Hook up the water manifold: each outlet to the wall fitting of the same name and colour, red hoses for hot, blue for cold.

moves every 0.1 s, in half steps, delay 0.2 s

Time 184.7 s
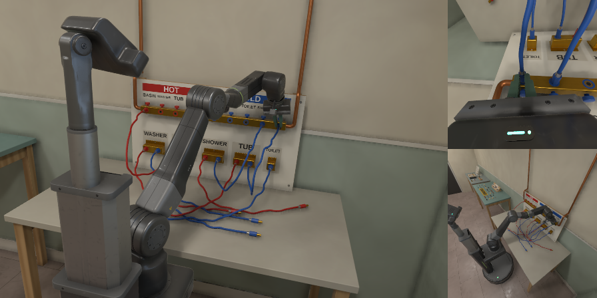C520 R569601606524586545404515522010e492560513

R508520534
R508522530
hold
hold
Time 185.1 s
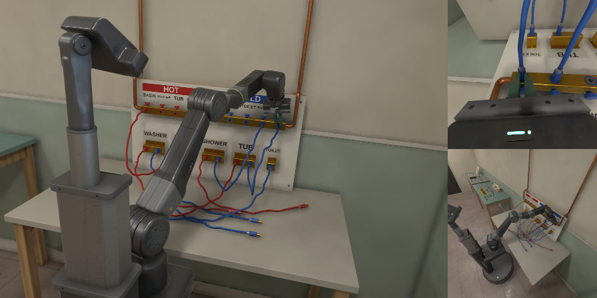C520 R569600609524586545404515522009e494563516

R503522512502500500500
hold
hold
R503522512
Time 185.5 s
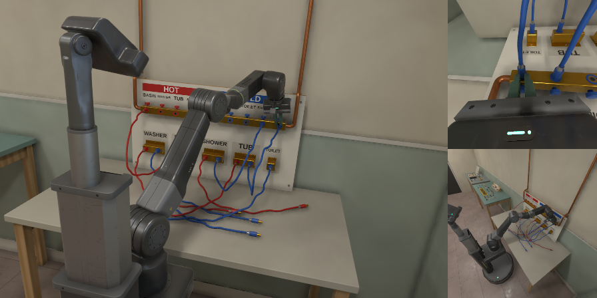C520 R569600610524585546404516522009e494562516

R505522516
R505522522
R506522526
R508522530
R508522532
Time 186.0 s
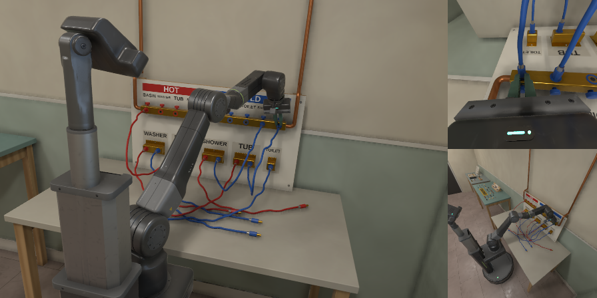C520 R569600610524585546404516522009e494563516

R510522533
R510522535
R510522537
hold
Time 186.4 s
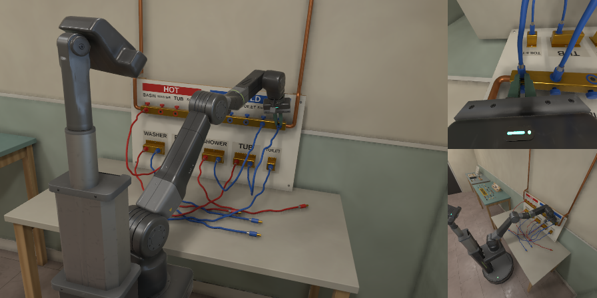C520 R569600610524586544404516522009e495565518

hold
R508522530
R508522524
R505522518
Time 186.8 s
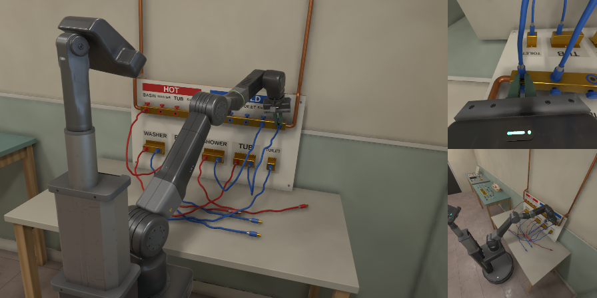C520 R569600610524587544404516522009e495566519

R503522512
R503522512
hold
hold
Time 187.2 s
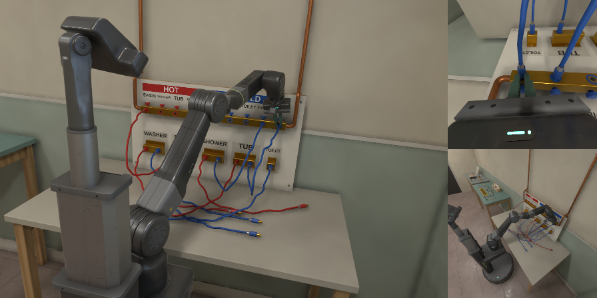C520 R569600610524586546404516522009e494563516

R501518510500500502517
R501514508
R500512504
R498512498
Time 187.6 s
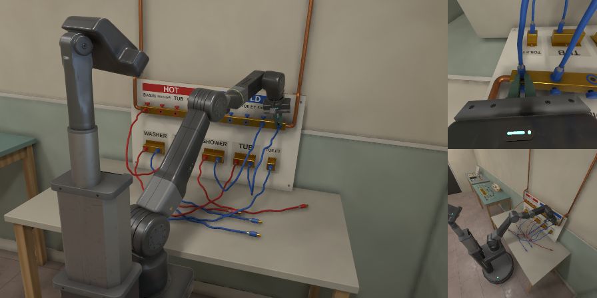C520 R569600610525585546404516522009e493562516

R493510488
R495504478
R494502470
R494506470
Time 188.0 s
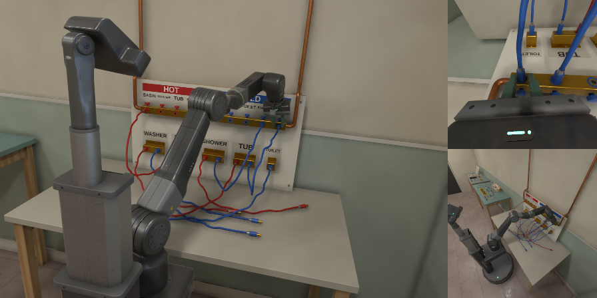C520 R569602610524586546404515522026e493561514

R495508478
R495506486
R496504492
hold
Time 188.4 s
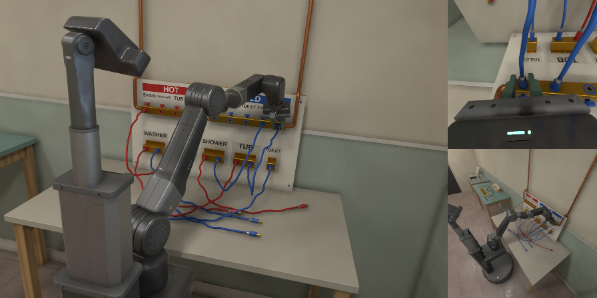C520 R569604604524586546404515522026e491557509

hold
R498496498
R498496496
R495496488
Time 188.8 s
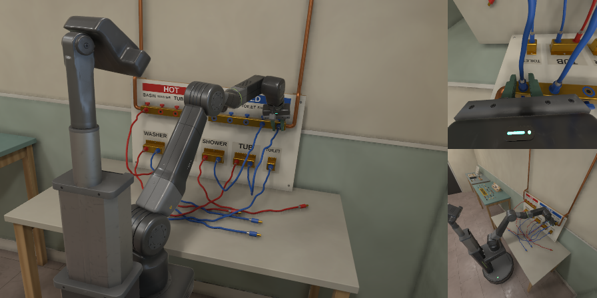C520 R568604603524586546404515522026e491556509

R493496480500498498484
R495496484
R498498494500500500500
hold
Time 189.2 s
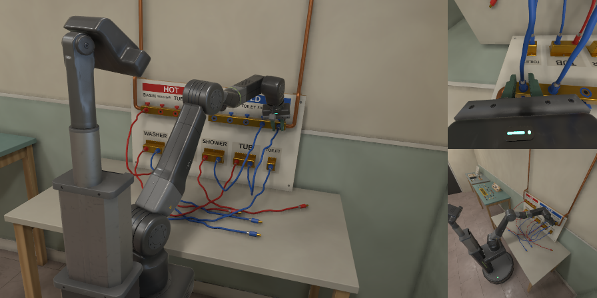C520 R568604601524585546404516521024e490554507

hold
hold
hold
hold
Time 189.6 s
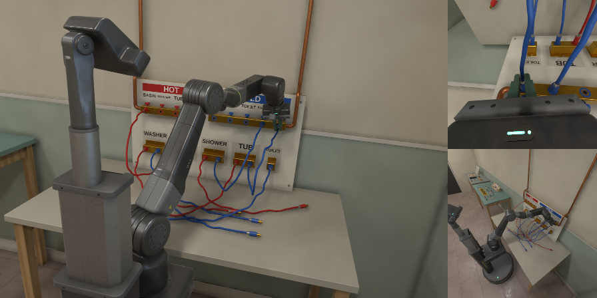C520 R568604601524586546404516521009e490554506

R500500504
R501500510
R501500512
R501500512
R503500514
R503500516
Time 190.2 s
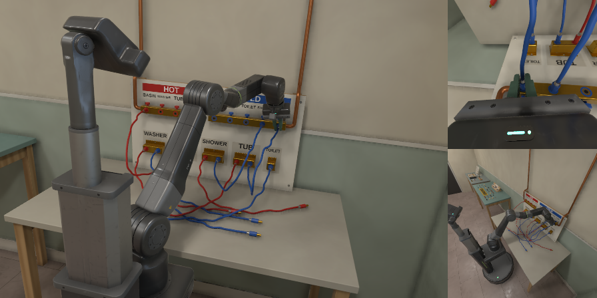C520 R568604602524586546404515521011e490555508

R503502518
R503502522
R504502528
R504504532
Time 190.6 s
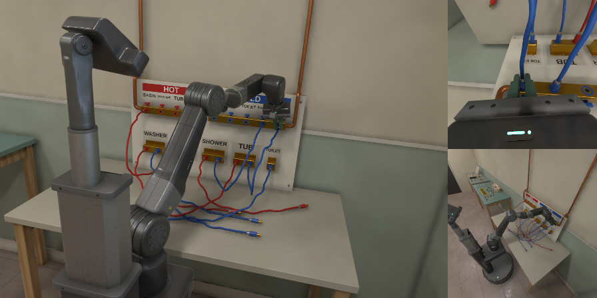C520 R568603603524586545404515521011e491557510

R506508534
R506508538
R500504506500500500500
hold
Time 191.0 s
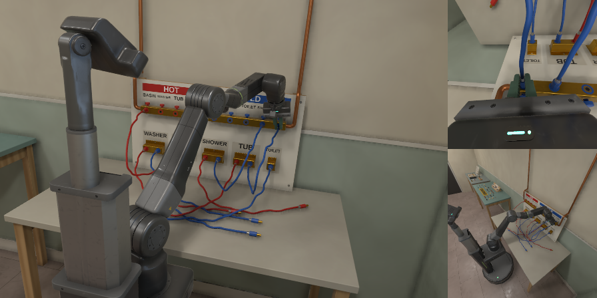C520 R569603603523587544404515521010e492559511

hold
hold
hold
hold
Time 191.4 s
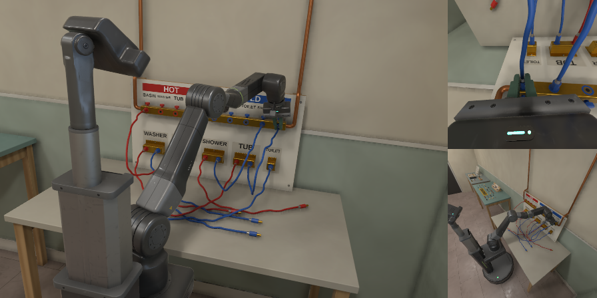C520 R568603603523588542403515521010e492558511

R498500502502500498526
R496498494
R496498492502500500500
R496494492
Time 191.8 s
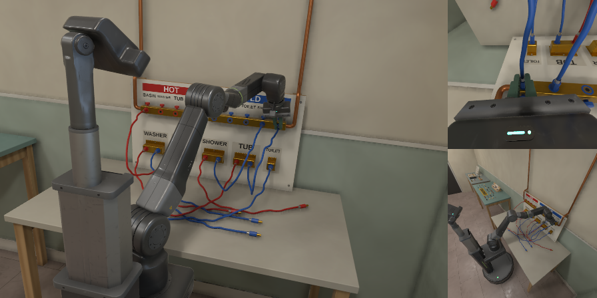C520 R568603603524587543404515521010e491558511

R497482490502496500500
R495472482500492500500
R484454469500486500500
R467442456500478500500
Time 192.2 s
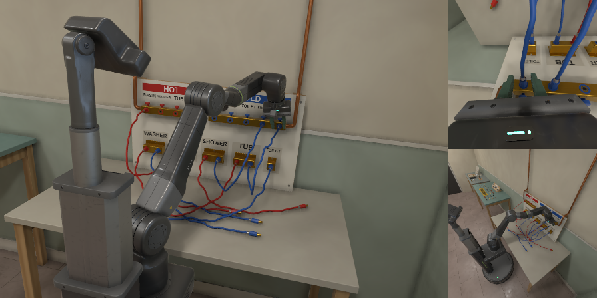C520 R568601601522587544403515520036e491556509

R434454444500468500500
R400478438500462502500
R380494439500460504500
R376504440500462504500
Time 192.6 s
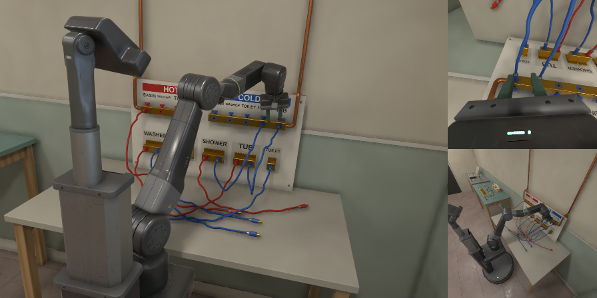C520 R558592591513587547401515501036e486549500

R376514442500462504500
R376516440500462504500
R378520440498464504500
R378526440498466504500
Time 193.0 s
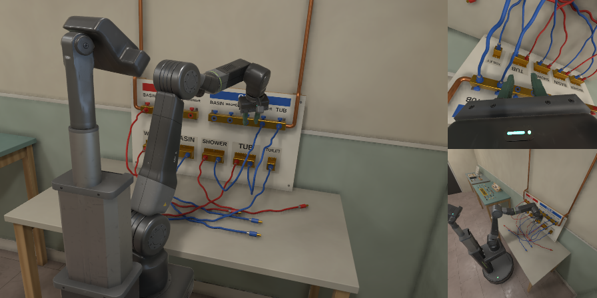C520 R531593579497587550405513472036e473539482

R380532439498466506500
R382534439498466504500
R384538439496468504500
R384542441496468504500
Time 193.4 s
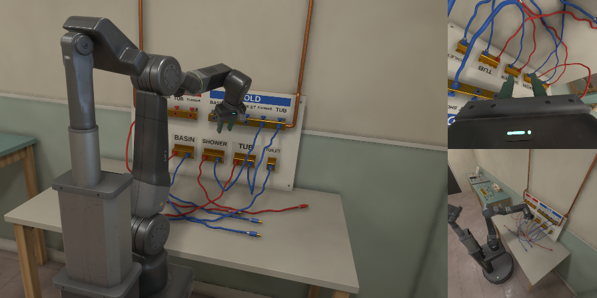C520 R505600566482587547415510449036e461534466

R388548443498468504500
R388554445498470504500
R389558449496468502500
R391562455496466502500
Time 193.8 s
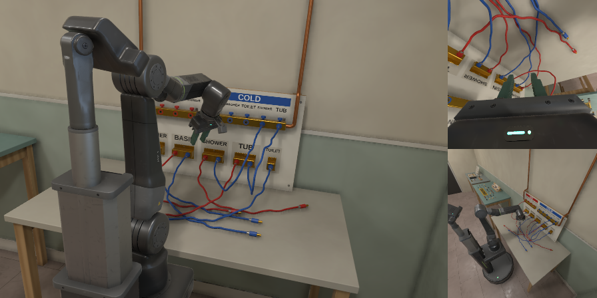C520 R480610553470587540429508430036e454533453

R391568461498466504500
R394574467498466504500
R396578474496464502500
R397580480496462502500
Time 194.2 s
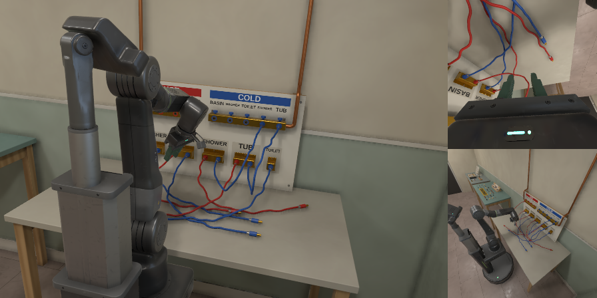C520 R456624543459586530448505414036e453533446

R399584486498462502500
R403586490498464502500
R405584494496464502500
R411580494496466502500
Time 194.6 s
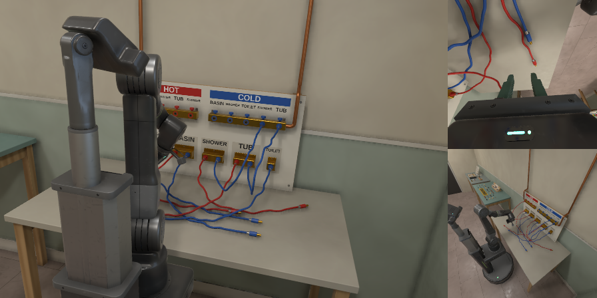C520 R434642539452587516474503403036e454533455

R428566497498472502500
R446552497500480502500
R460542499500486502500
R466538498498490500500
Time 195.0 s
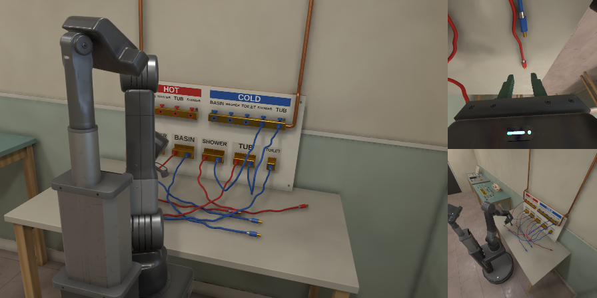C520 R417658538449586502497501400036e449535474

R470538498498494500500
R474538498
R480532497500498500500
R486524499
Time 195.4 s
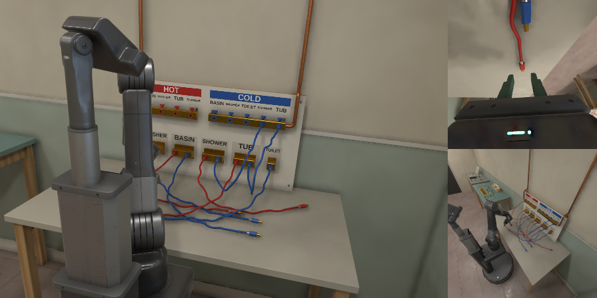C520 R409667537449586498504500400036e444538485

R494512498
R498504498
hold
hold
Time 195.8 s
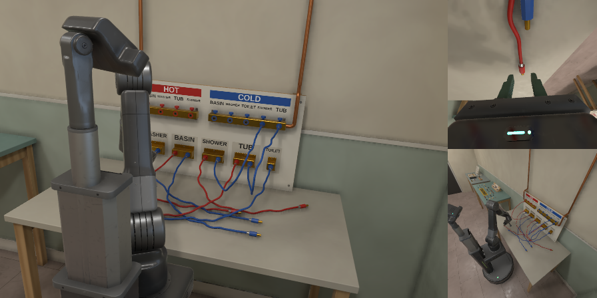C520 R406671537449586498505500400036e441540490

hold
hold
hold
R504500500
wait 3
R498506500
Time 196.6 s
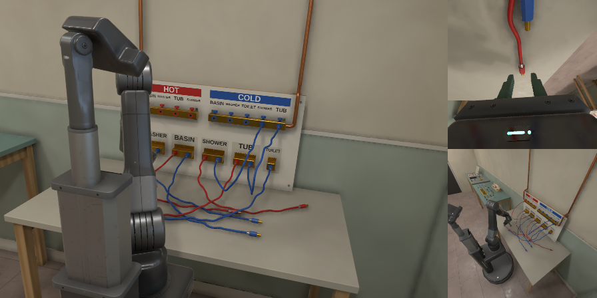C520 R407671537449586498504500400036e441540490

R494514500
R486524501502500500500
R480532499
R478536497
R480534499
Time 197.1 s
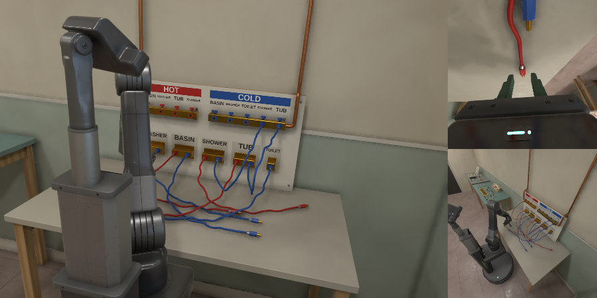C520 R405675538449586498505500400036e439542493

R486526499
R492516499500500500464
R496508498
hold
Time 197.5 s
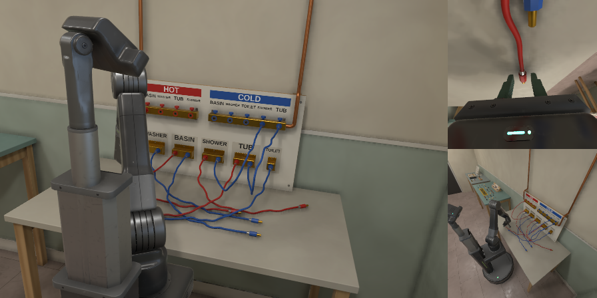C520 R401682537449586498504500400036e435546500

hold
R502500500
hold
hold
hold
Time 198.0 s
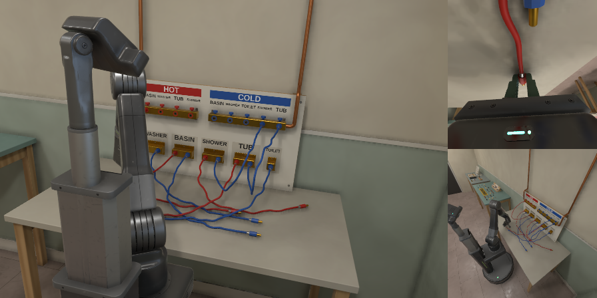C520 R400683537449586498505500400017e434546501

hold
R502488498500502502500
R506474496500506502500
R512448495500512502500
R516422499500518500500
R522398507500526498500
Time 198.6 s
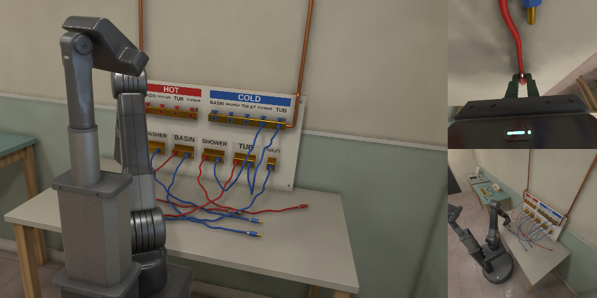C520 R400681537449586499502500400017e435545498

R527382514500536498500
R531376522500544500500
R534378530500550500500
R537380540500552500500
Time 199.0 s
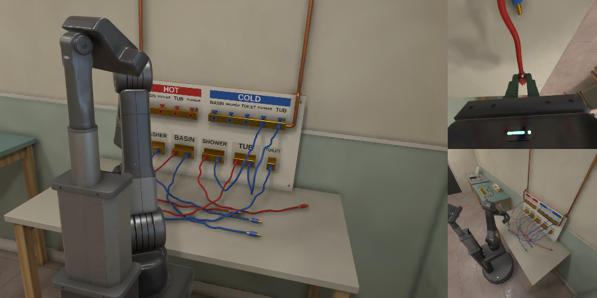C520 R405660539450586509483500402017e444536476

R537384550500552500500
R538390562500550500500
R536396570500546500500
R539400578500544500500
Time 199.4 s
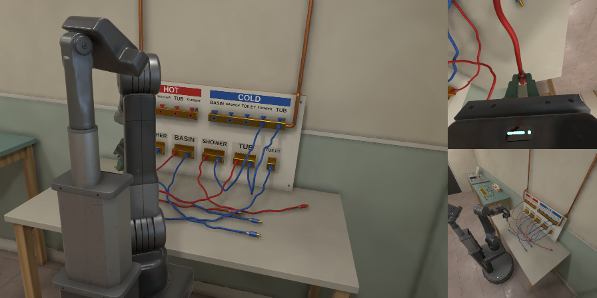C520 R413633547457586527447500415017e453533454

R539406586500544500500
R542414592500544500500
R544420595500546500500
R546430601502550500500
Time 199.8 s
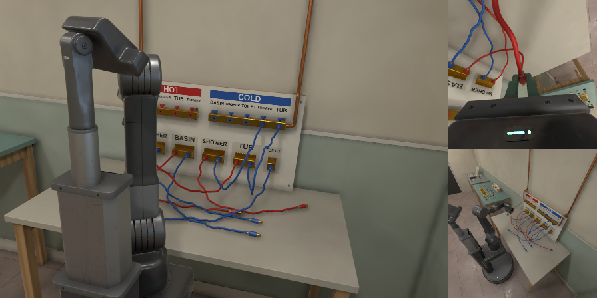C520 R421611564468586540422500437017e454533453

R549444609502556500500
R553462613502560500500
R555480615500560500500
R553506611500554500500
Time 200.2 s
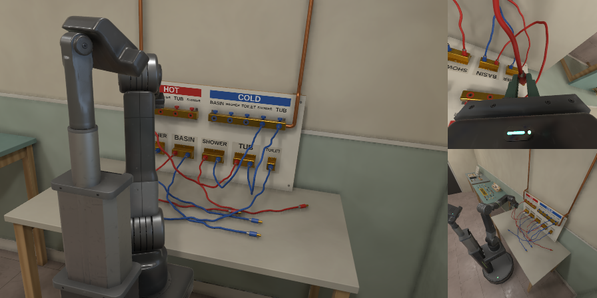C520 R431596586485586548404500471017e450534467

R549530603502546500500
R537540582502534498500
R526540560502522498500
R519528547502512500500
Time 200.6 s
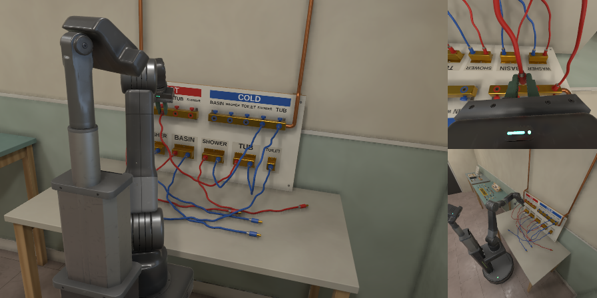C520 R443596611505586550401500511017e445540489

R515514541
R510504531
R505500520500500500500
R503498510
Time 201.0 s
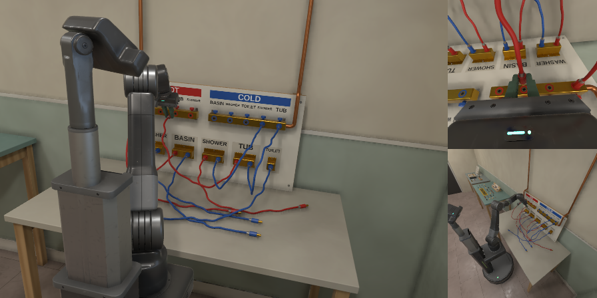C520 R447603623511586550402500522017e444545502

R502498504
R502498502
hold
R502498498
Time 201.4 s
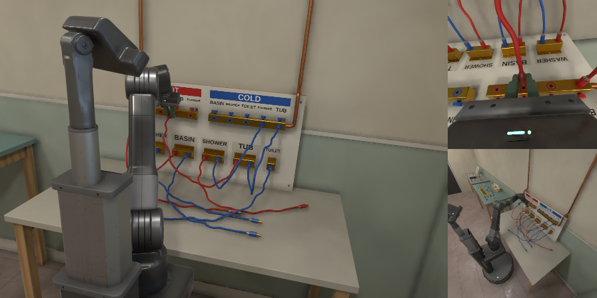C520 R448603626512586550402500522017e443547505

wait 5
R502496496
hold
hold
hold
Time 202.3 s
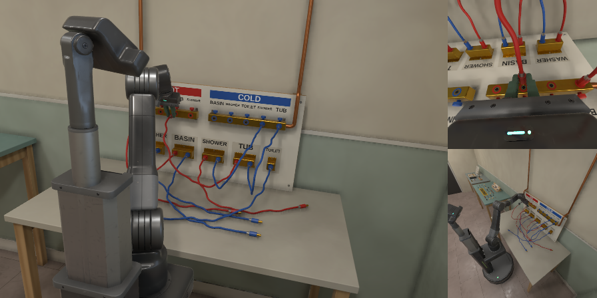C520 R448603627511586550402500522017e443547505

R502498500
R502498504498502500500
R503498508496502500500
R503498508
R504496508498502502500
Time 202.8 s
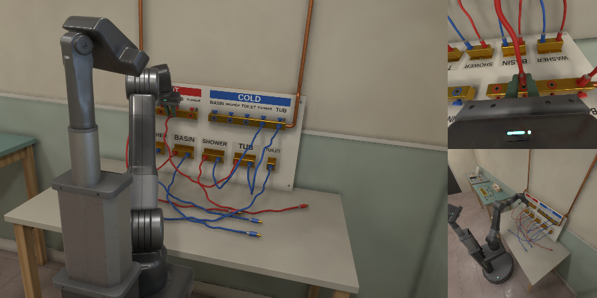C520 R448603627512586549403501523017e443547506

R504496506
R503498508
R503498508
R503498510
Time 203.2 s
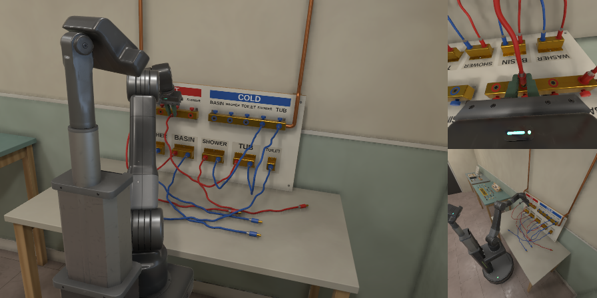C520 R449603630511587548403500523017e443549509

R503498508
R503498508
R504496508
R505498512
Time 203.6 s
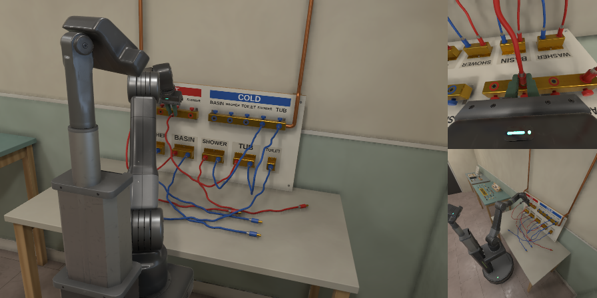C520 R449603632511587548403500523017e443551511

R505498514
R505500514
R505500514
R505502518
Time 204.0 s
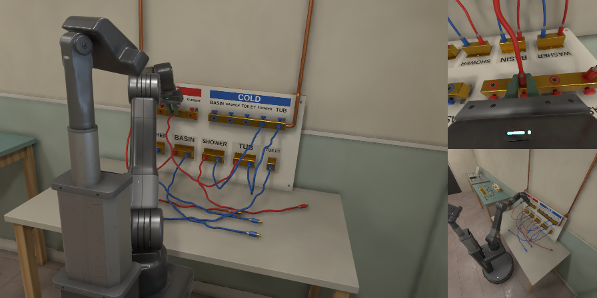C520 R450603634511588547403500523017e443553514

R507502522
R508504524506500498500
R508504526
R508504526
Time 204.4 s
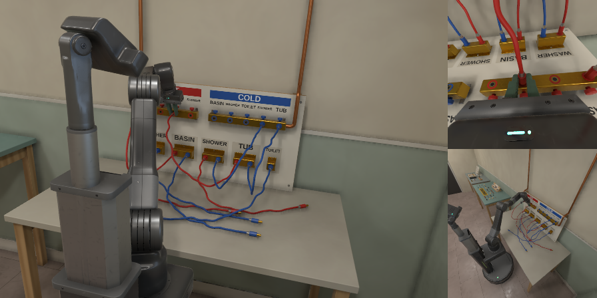C520 R450603635511588546403500523017e443554516

R510504529
R510504535
R502504504500500500500
hold
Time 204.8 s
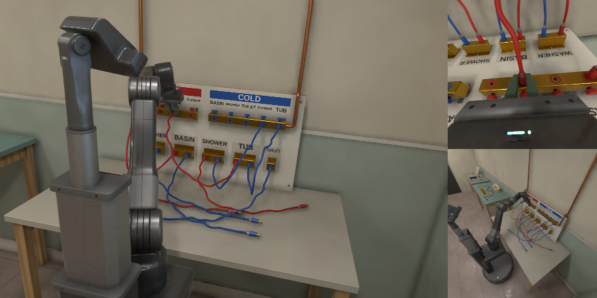C520 R450603635511588545403501523017e443555518

hold
R502502502
hold
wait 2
R502502500
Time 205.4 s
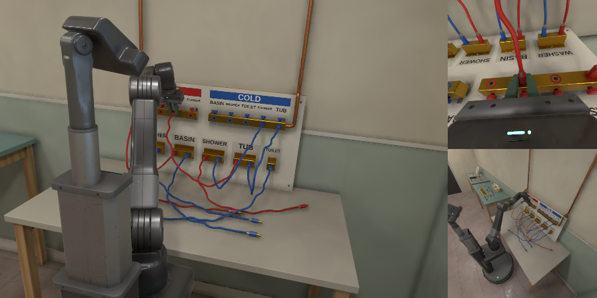C520 R450603636511588545403501523017e443555517

hold
R500502498
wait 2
R500500496500500500520
R500498494
R500496494
R500494494
R499484490500498500500
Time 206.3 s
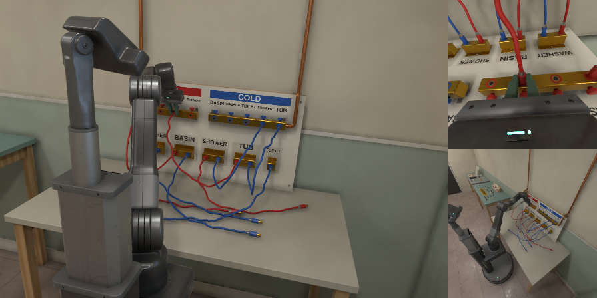C520 R450603636511588545403501523017e443554517

R499472482500494500500
R498456462500484500500
R494448440500476500500
R494462410500468500500
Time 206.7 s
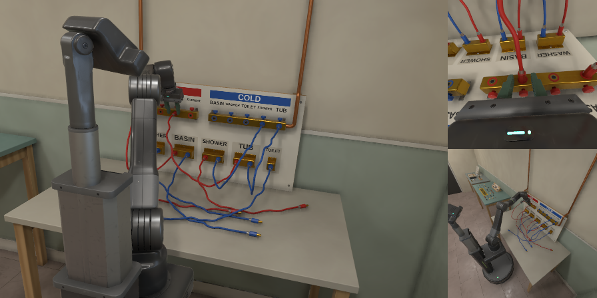C520 R450600634511588546402501521037e443553515

R493490384500460500500
R494510372500456502500
R496522368500456502500
R496530370500456500500
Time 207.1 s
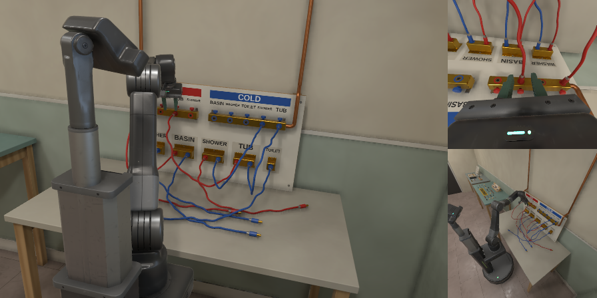C520 R448593616500588547400501497037e447542496

R494532370498456500500
R494536370498456500500
R494544372500454500500
R494552376500452500500
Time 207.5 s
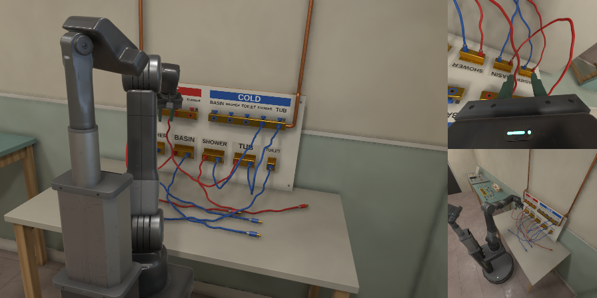C520 R447599588484588545407501464037e452534470

R494558380498450500500
R495570386498450500500
R495582394498450500500
R496594406498448500500
